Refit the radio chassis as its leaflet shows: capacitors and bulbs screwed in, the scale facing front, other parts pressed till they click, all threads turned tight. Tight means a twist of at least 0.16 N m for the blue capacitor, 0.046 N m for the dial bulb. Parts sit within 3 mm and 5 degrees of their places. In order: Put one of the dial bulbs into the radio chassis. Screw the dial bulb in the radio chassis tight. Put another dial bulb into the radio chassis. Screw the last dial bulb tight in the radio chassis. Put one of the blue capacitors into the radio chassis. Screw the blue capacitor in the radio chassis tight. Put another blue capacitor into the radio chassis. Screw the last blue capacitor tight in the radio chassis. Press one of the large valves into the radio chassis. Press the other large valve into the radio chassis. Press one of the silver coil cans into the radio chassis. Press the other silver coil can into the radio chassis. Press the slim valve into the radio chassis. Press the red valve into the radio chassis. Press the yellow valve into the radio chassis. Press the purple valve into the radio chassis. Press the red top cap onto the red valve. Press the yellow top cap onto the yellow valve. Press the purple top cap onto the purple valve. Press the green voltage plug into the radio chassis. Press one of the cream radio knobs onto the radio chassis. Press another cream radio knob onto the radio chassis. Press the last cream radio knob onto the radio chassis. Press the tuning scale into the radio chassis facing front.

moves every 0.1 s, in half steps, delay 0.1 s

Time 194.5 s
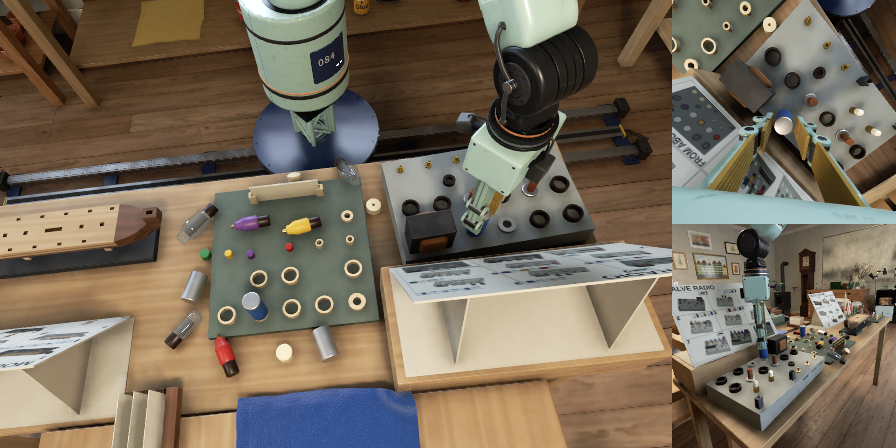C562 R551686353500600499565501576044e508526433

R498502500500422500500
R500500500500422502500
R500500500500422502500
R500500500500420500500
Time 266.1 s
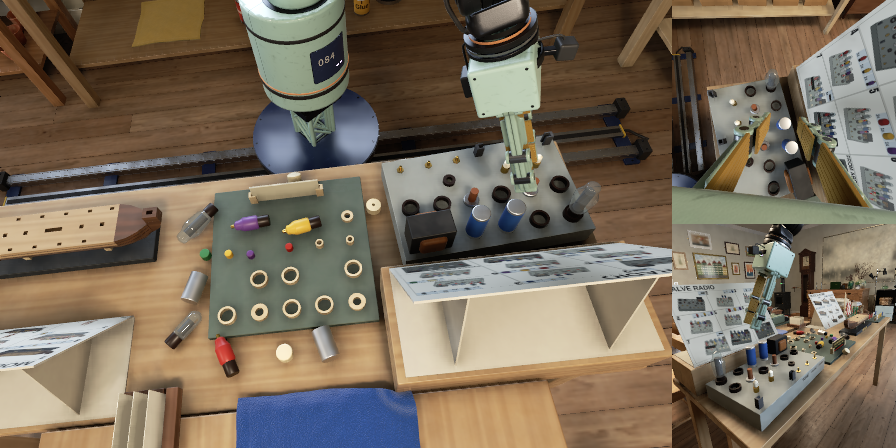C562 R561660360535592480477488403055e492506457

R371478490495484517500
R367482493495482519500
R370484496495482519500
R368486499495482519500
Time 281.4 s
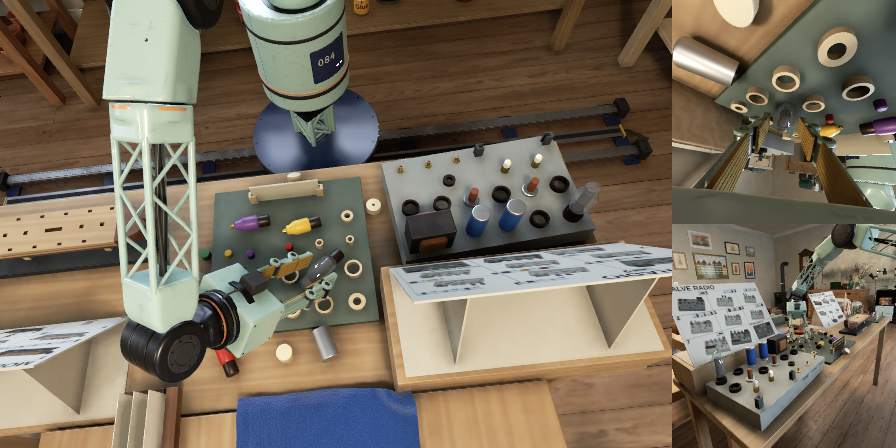C562 R471708333551565556426500568055e438583381

R500506500
R500502500
hold
R500500500500500500460
R500500500500500500460
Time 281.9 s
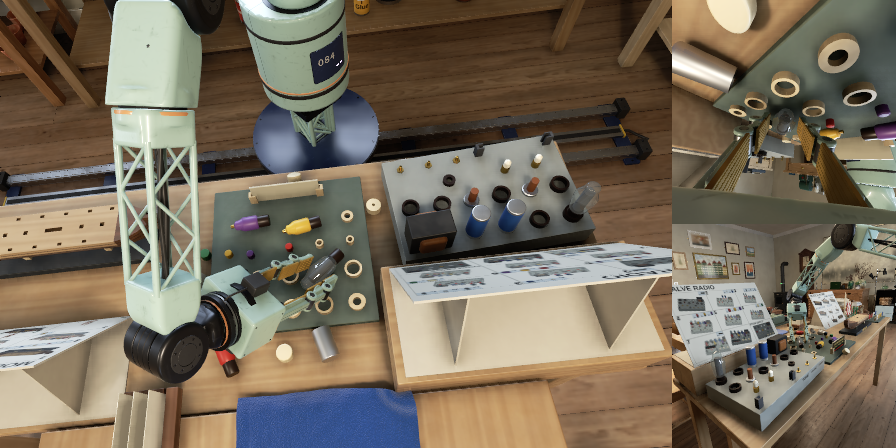C562 R471709333551565556426500568055e438584381

R500500500500500500460
hold
R500500500500500500460
R500500500500500500490
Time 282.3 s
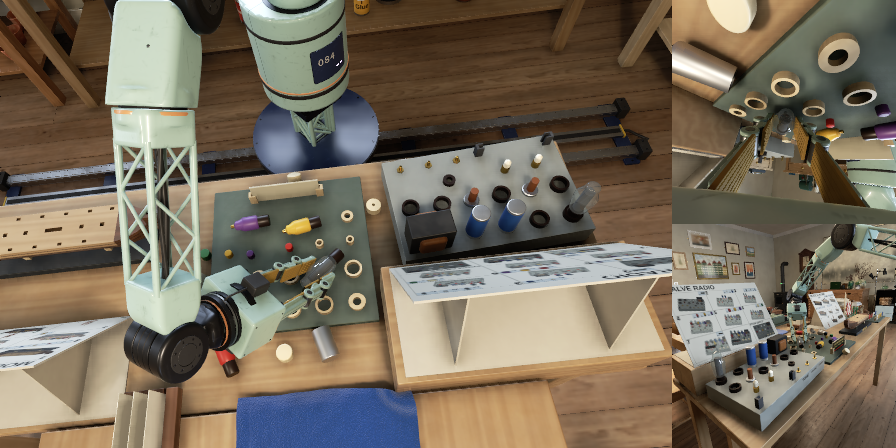C562 R471709333551565556426500568041e438584381

R500500500500500500490
R500500500500500500490
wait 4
R500490500
R500476500
R505454503500500502500
R511436506503500506500
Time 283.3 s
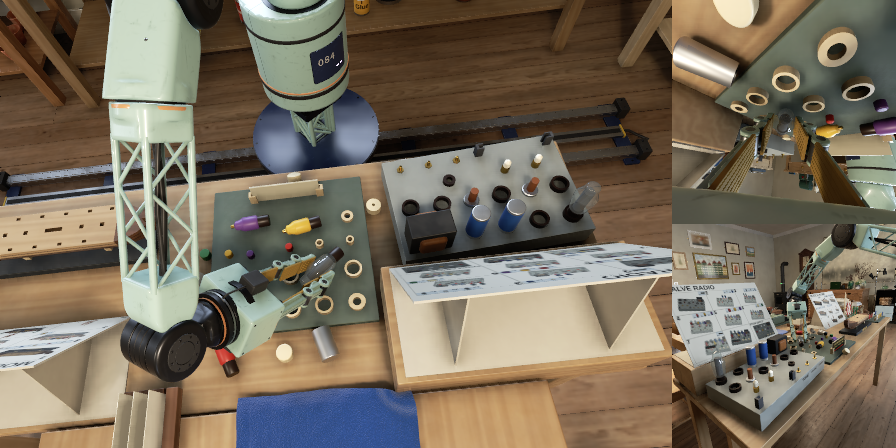C562 R471706333551565555427500568041e438583381

R529416516506498515500
R548408525508494525500
R571408537510494537500
R584414545511494545500
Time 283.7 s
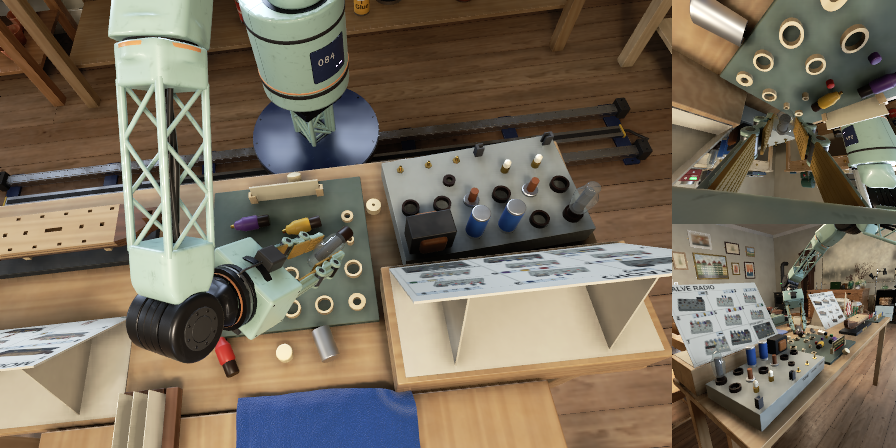C562 R479688338542570558427488567041e446569387

R593424550508494549500
R599434551505496554500
R601444549499498555500
R600450543494498554500
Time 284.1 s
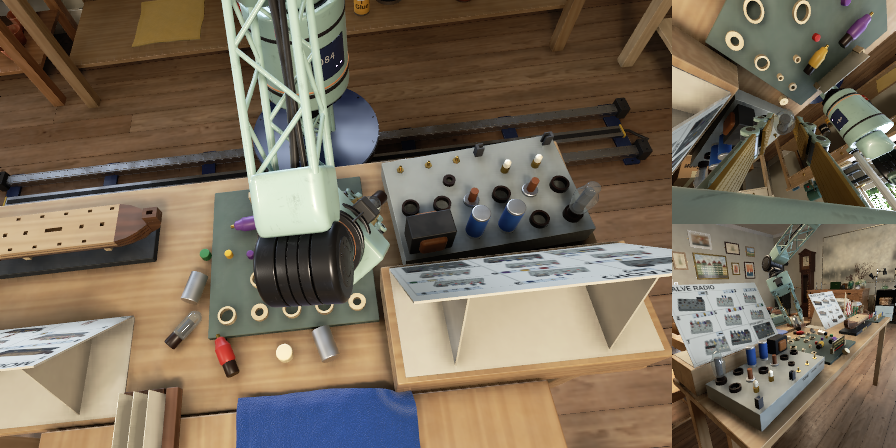C562 R499672348513578561437459566041e470552399

R601458539488500551500
R602464532482502550500
R605470526477504546500
R610474519470504543500
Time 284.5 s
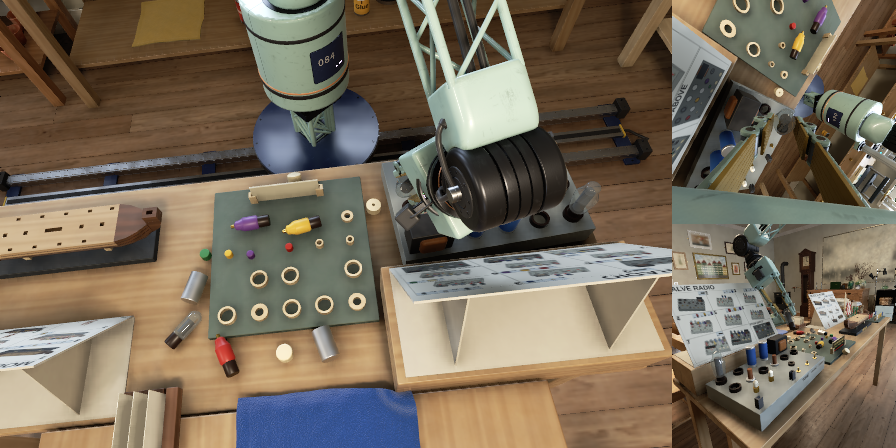C562 R521663356482584551457446572041e496543411

R618480514466504540500
R623486509461504537500
R626492504457504533500
R628498502456504527500
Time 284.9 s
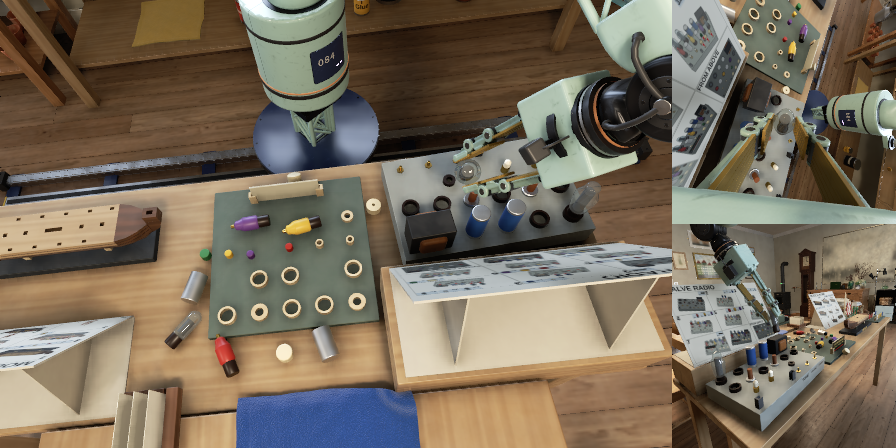C562 R546659358457585530475457587041e520542424

R630506500453504522500
R626516500454502515500
R614528504457502509500
R591544502464500504500
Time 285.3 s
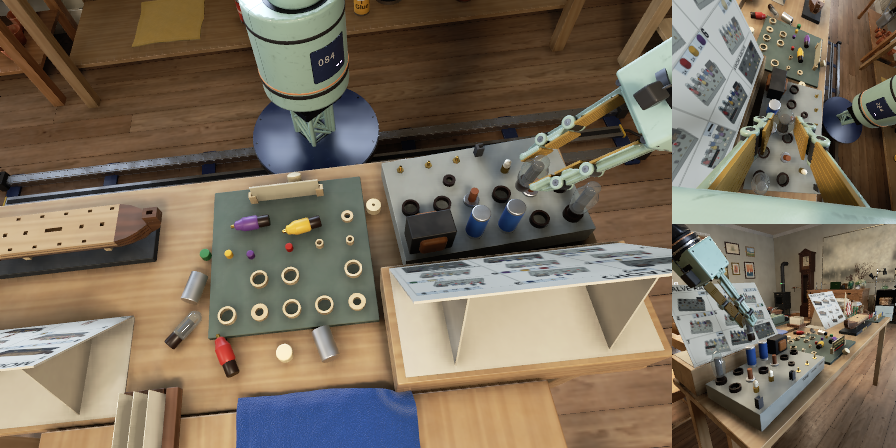C562 R574661359444583503484485597041e543548435

R563556502476500500500
R533564501488498498500
R508564499495498497500
R498558498
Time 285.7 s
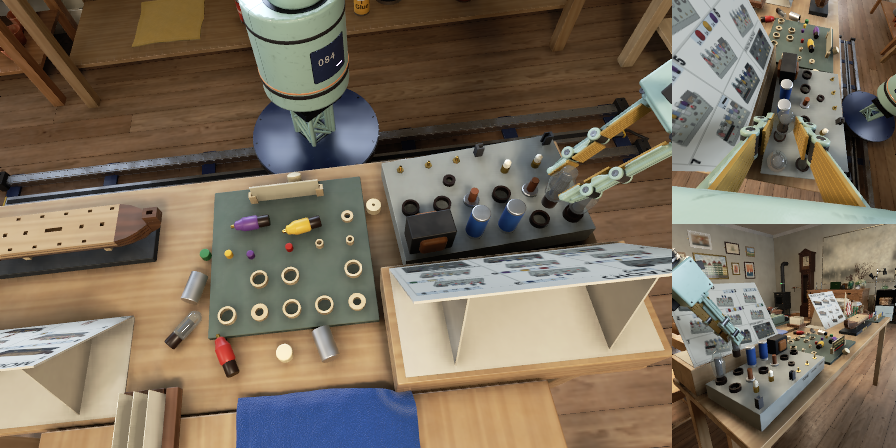C562 R586673359442581490484500599041e555555440

R498544498
R500532500
R498520500
R498508500
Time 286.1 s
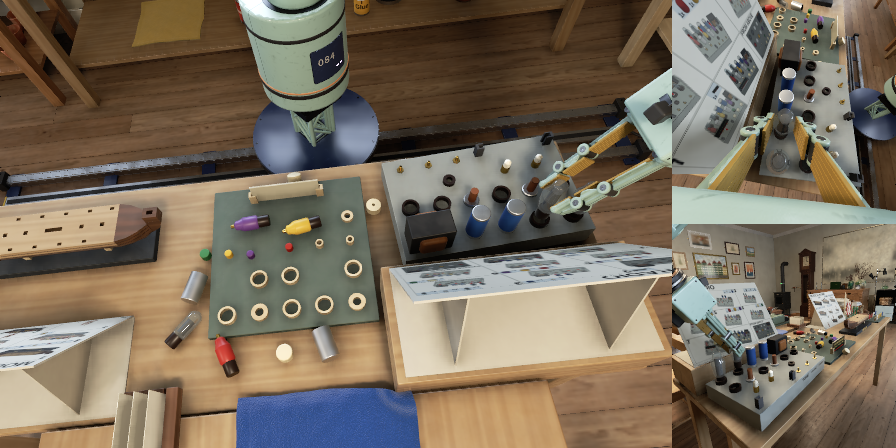C562 R586682359443581490484500599041e557558438

hold
hold
hold
hold
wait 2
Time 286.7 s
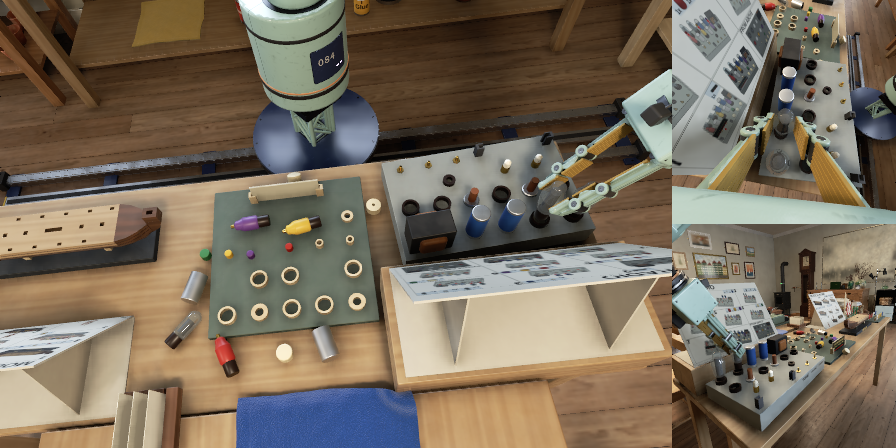C562 R586682359443582490484500599041e556558438

R502502500
R504506497
R504510497
R502510500
R500508500
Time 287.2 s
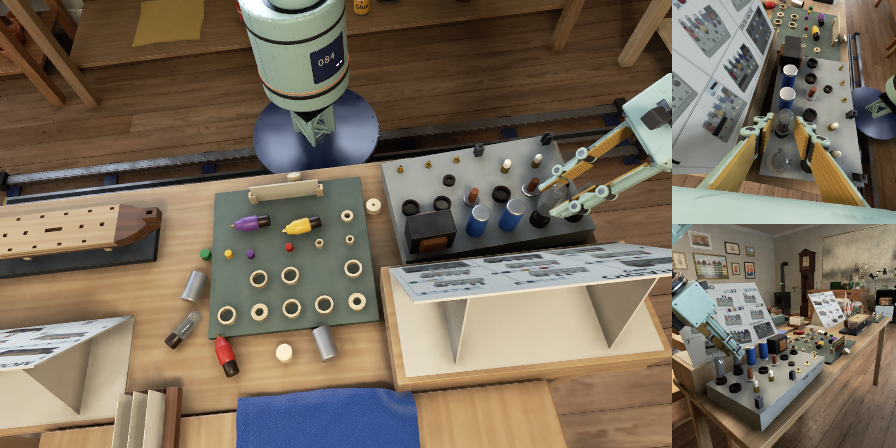C562 R586684359443582491484500599041e557559437

R500508500
R500508500
R500508500
R500506500
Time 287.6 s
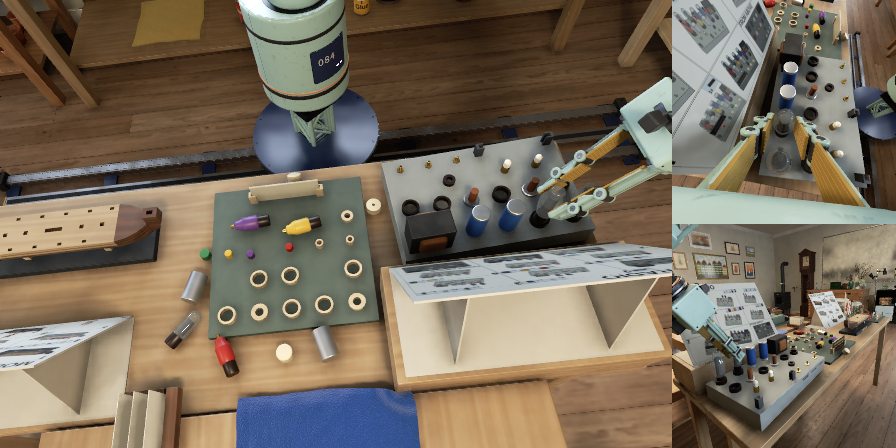C562 R586686359443582490484500599041e558560437

R500504500
hold
hold
R500506500
R500512500
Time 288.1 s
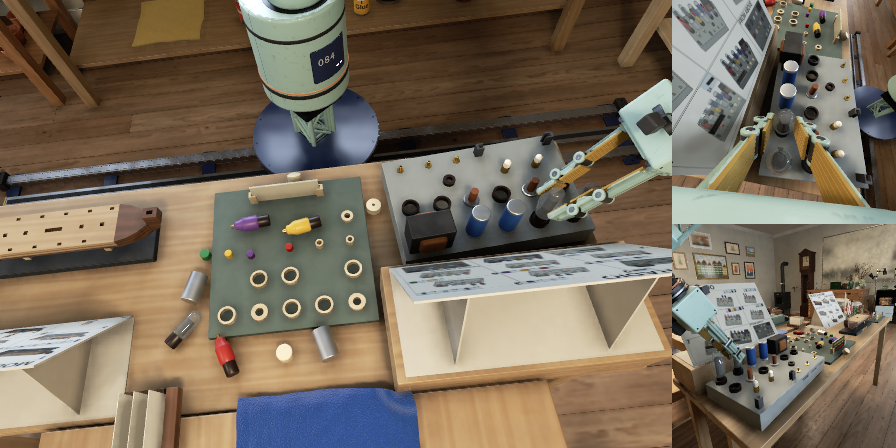C562 R586686359443582490484500599041e558561437

R500516500
R500522500
R498526500
R500528500
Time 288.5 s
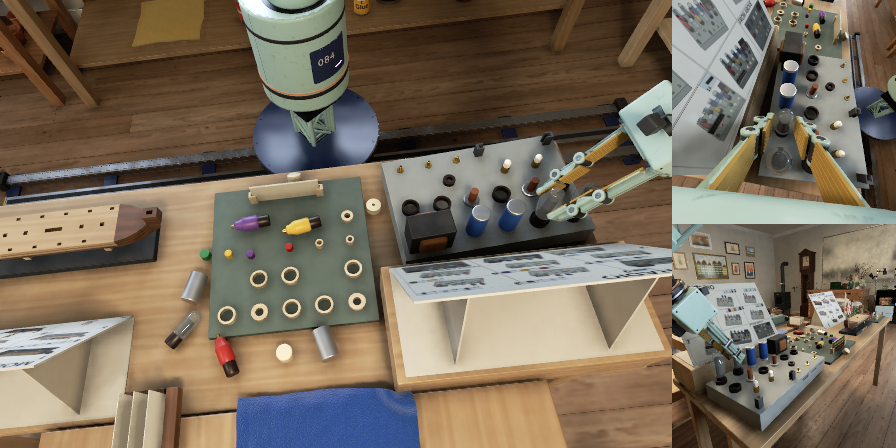C562 R586687359442581490484500599041e559562436

hold
hold
hold
R500516500
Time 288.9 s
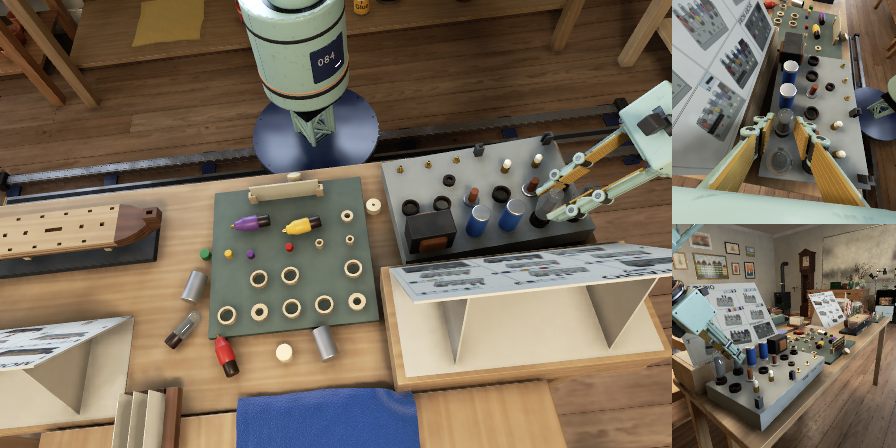C562 R586687359442581490484501599041e559562437

R500506500
R500500500
R500498500
R500496500
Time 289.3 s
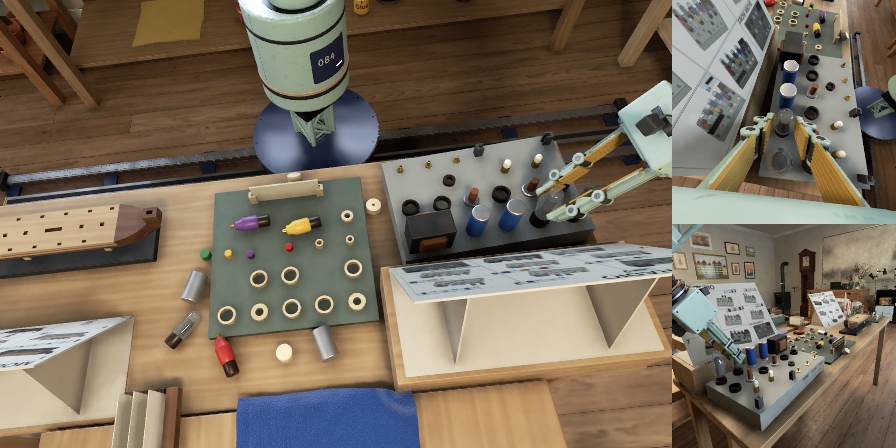C562 R586687359443581490484501599041e558561437

hold
hold
R500500500500500500500
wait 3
R500500500500500500512
hold
hold
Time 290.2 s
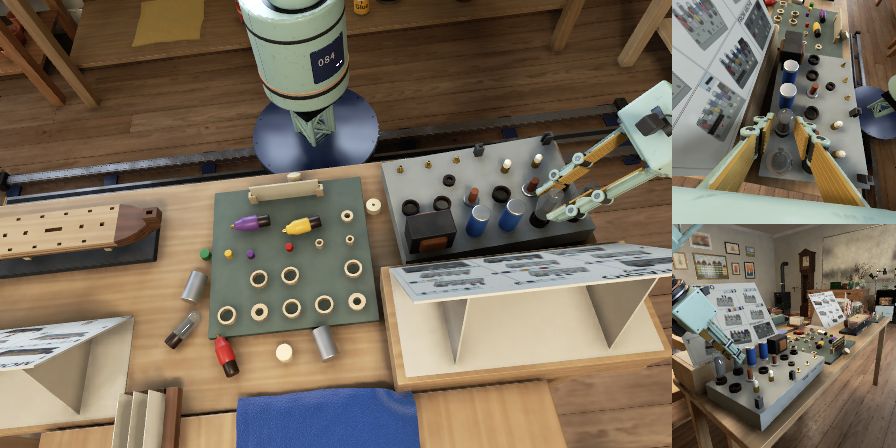C562 R586687359443582490484501599041e558561437

hold
hold
hold
R506490501
R512478502
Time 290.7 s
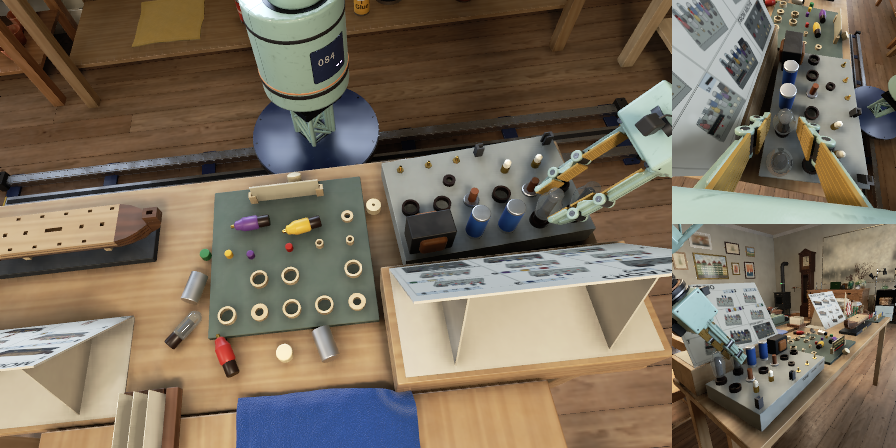C562 R586687359443582490484501599053e558561437

R521462505
R523450506500500498497
R503438508497506496500
R473430508497512496500
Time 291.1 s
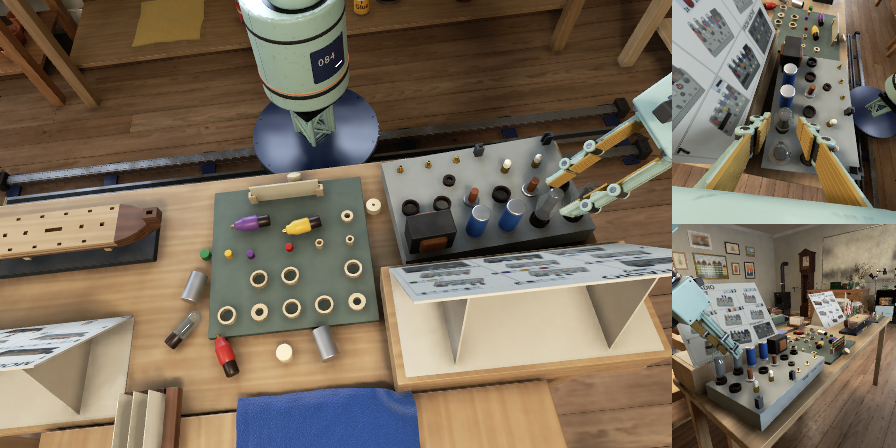C562 R590680360444582490484501599053e558559439

R439428510499516496500
R415424512502522498500
R398426510502526498500
R394434509504530497500
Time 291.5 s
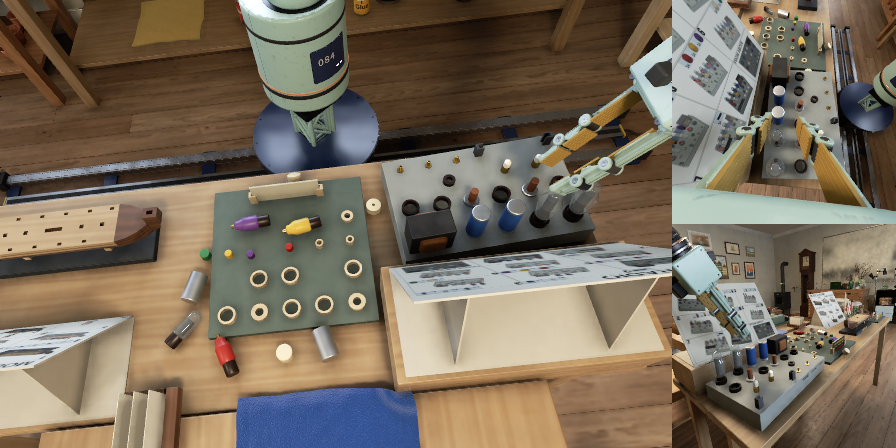C562 R581666361445583493493503600050e547545441

R388436508504532499500
R387440504504534499500
R388442496502536498500
R386444484500538498500
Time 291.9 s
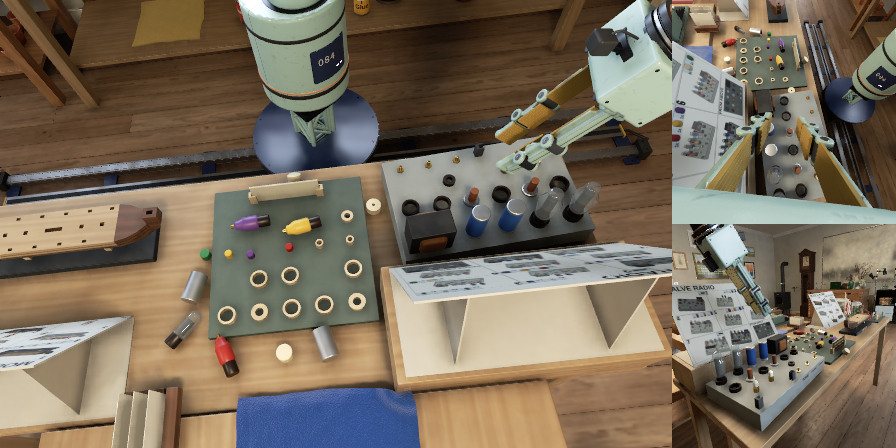C562 R558651363448585505514503599050e529531441

R388450471500542498500
R391456455499544496500
R397468435497542494500
R403476422495540495500
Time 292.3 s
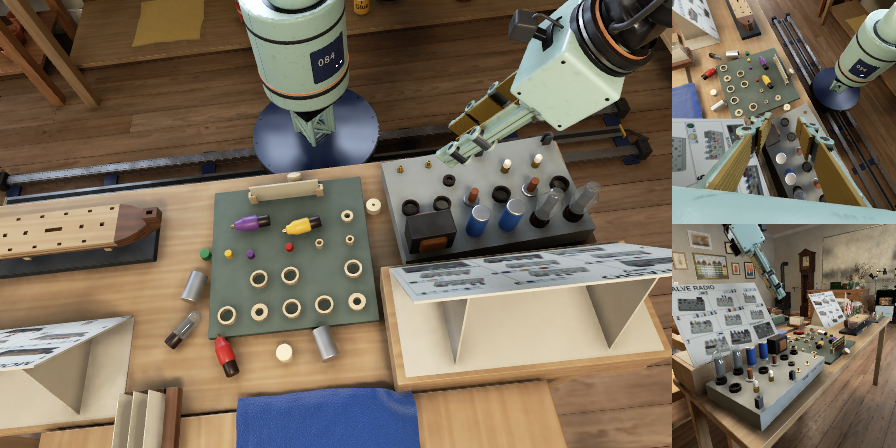C562 R531638358456588520546503589050e511525437

R411486413493538495500
R418498404493536495500
R421508399491534495500
R423520397491530495500
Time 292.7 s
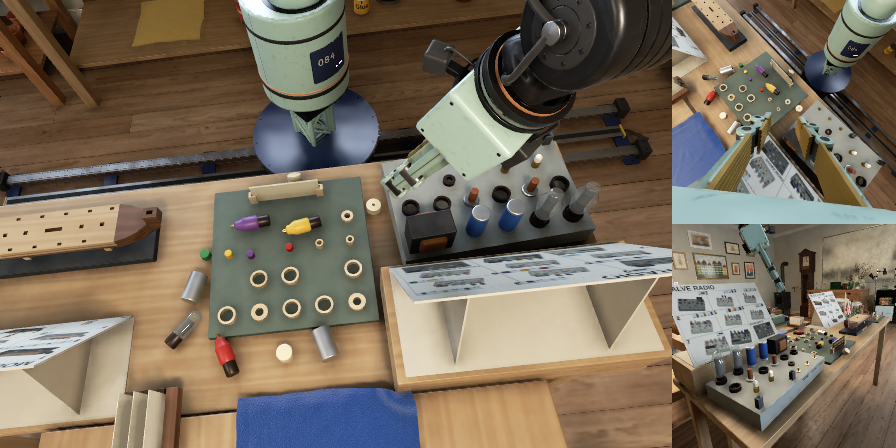C562 R514634342467591527568503574050e497530424

R427528398491528497500
R429540400491526497500
R432556405491522497500
R435568411491520497500
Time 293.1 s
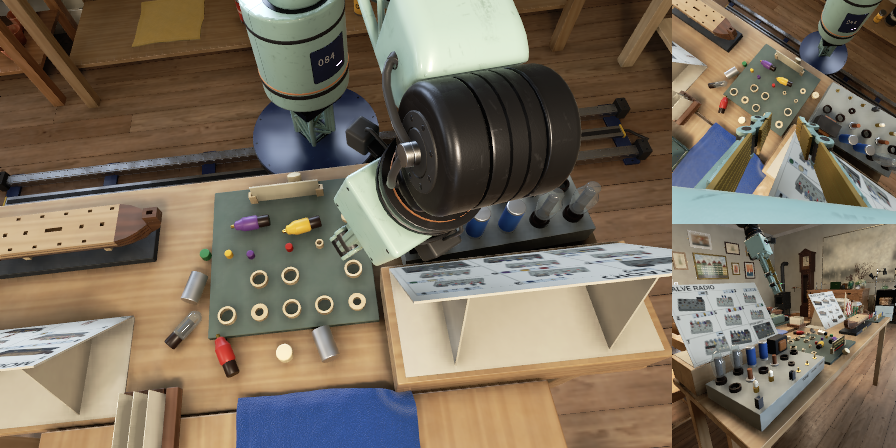C562 R496640317479593529585502553050e486545407

R443584420496518499500
R447596434498516500500
R459612448500510500500
R472620464502506500500
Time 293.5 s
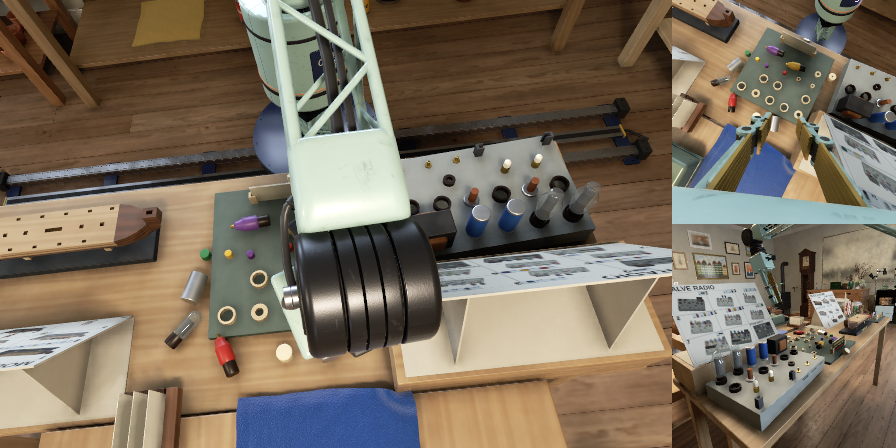C562 R483656301485594531592501540050e477565391

R486626478504504501500
R492622489502502502500
R497608496500500502500
R500588500
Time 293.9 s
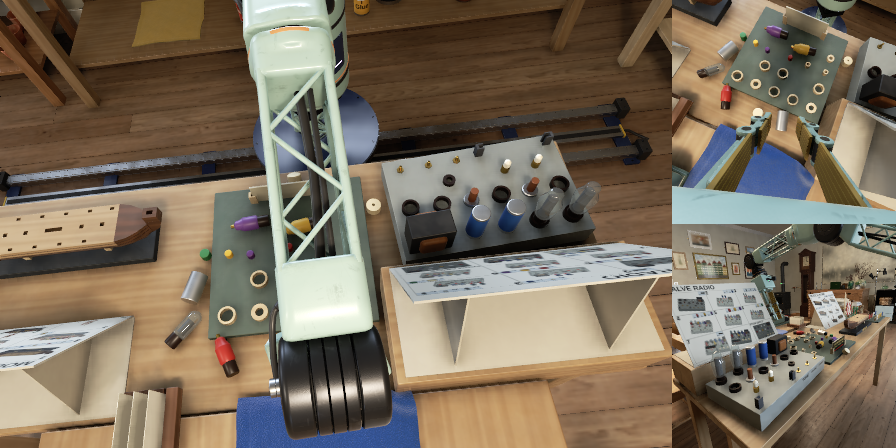C562 R479679295487593535593500537050e475584381

R502574500
R502558500
R500540500
R500524498
